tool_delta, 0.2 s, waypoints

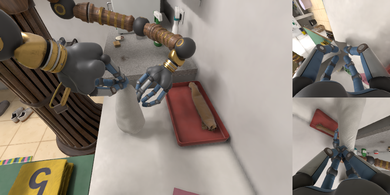R -94 277 326, 51 74 44, -21 -39 90, 1, tips 0 -9 181, 11 -1 184, -2 12 184, -9 0 183. L -44 461 412, -66 67 -34, 40 70 59, 29, tips 0 24 178, 25 0 178, 0 -25 179, -25 0 179. Base. Camera 1419, -4 74 68, 100 5 0

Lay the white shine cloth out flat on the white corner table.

R500500500500500500499t500526483i457501473m502461474r540500474 L504497508500500500501t500500500i500500500m500500500r500500500 B500500500
